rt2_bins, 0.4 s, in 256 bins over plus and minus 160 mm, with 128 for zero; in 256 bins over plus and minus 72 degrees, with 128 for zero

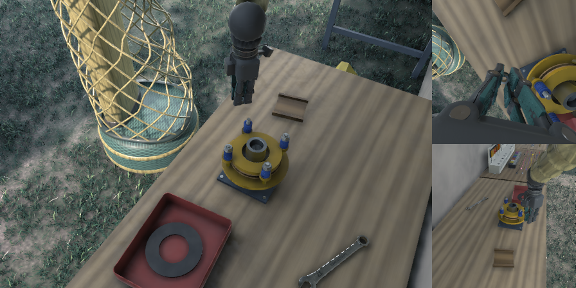R 564 -557 142, -1 1 -100, 42 -91 -1, 13. Camera 626 -1288 815, -12 63 -77, 98 18 0

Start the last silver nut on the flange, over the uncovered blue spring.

0 142 85 157 128 128 176 255
